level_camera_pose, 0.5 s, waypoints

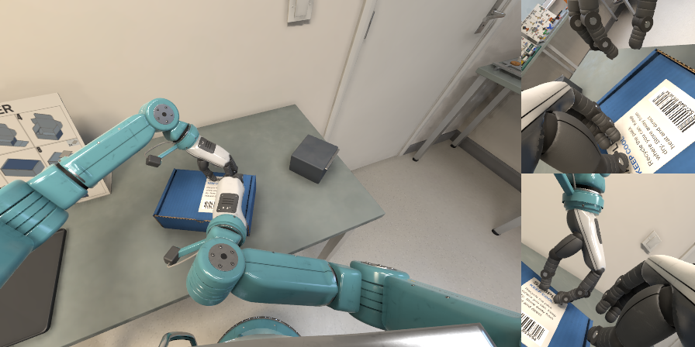R -61 434 270, 4 85 52, 8 -52 85, 16, tips 15 31 124, 21 62 125, 5 62 126. L -114 486 362, 0 100 1, -100 0 7, 15, tips 15 -31 123, 21 -61 124, 4 -62 124. Base. Head -4 52. Camera 578, 0 79 61, 100 0 0
R485608318504585552508448585016t500500500i500500500m500500500 L471622341500600501400500507015t500500500i500500500m500500500 B500500500 E500500

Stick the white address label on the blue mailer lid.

R513605319503594535509465593017t500499500 L471623337500600500400500507014t500498500i500499500m500499500 E501500
